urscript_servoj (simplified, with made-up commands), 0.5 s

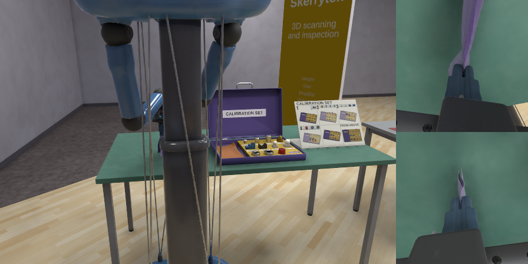R joints -19 30 67 0 -97 49, 585 -40 136, 0 0 -100, -50 -86 0, 2. L joints -26 5 103 0 -108 -4, 426 52 137, 0 -1 -100, -50 -87 0, 2. Torso joints 790. Base. Camera -1077 118 594, 94 -17 -29, -18 -98 -1
right: servoj([-0.3319, 0.5192, 1.1772, -0.0018, -1.6952, 0.8579])
right: rq_move(249)
left: servoj([-0.4484, 0.0876, 1.8056, 0.0015, -1.8910, -0.0701])
left: rq_move(249)
set_torso([0.790])
set_base([0.000, 0.000, 0.0000])

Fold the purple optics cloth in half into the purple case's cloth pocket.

right: servoj([-0.3294, 0.5185, 1.1778, -0.0005, -1.6945, 0.8551])
right: rq_move(248)
left: servoj([-0.4513, 0.0896, 1.8030, 0.0002, -1.8909, -0.0673])
left: rq_move(244)
set_base([-0.028, -0.086, 0.1489])
